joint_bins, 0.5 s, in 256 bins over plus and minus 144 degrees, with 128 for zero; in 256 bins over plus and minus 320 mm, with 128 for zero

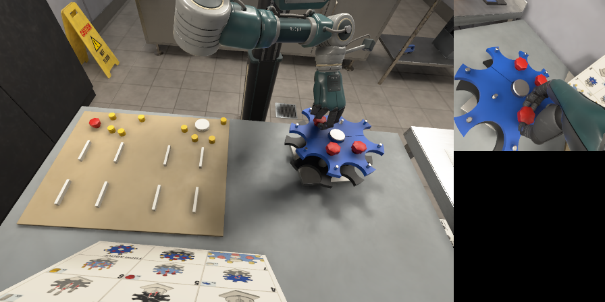R joints 82 30 -104 129 42 -88 106, 409 7 155, -8 1 -100, 100 -2 -8, 27, tips 15 25 124, 24 66 125, 6 67 125, -10 43 56, -22 42 51. Torso joints 822. Base. Camera 808 -357 611, -58 13 -81, 17 98 4

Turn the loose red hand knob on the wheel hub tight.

135 116 124 117 152 117 172 32 128 128 128 128 128 128 128 128 128 128 128 128 128 128 128 126 128 128 128
